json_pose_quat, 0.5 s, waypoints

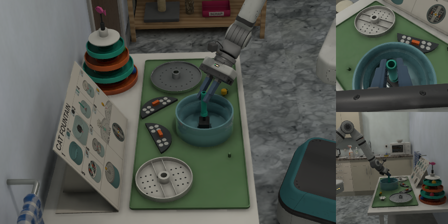R 452 514 137, 25 72 -64, 95 -33 0, 16. Camera -81 1809 1241, 35 -69 -64, -91 -42 -5
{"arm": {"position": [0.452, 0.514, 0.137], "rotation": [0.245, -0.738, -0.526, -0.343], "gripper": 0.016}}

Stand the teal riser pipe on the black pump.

{"arm": {"position": [0.452, 0.516, 0.119], "gripper": 0.000}}
